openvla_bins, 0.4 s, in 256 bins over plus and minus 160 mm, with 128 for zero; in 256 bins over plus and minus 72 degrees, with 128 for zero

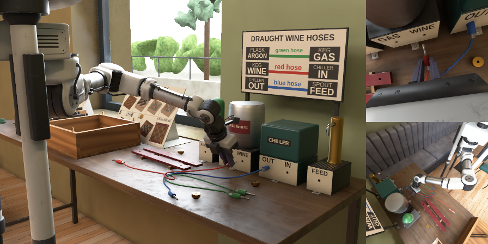R 163 143 1376, 35 79 51, 70 13 -70, 15. Base. Camera 454, 0 -98 -19

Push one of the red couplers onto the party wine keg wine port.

142 127 137 128 129 128 0 128 128 128
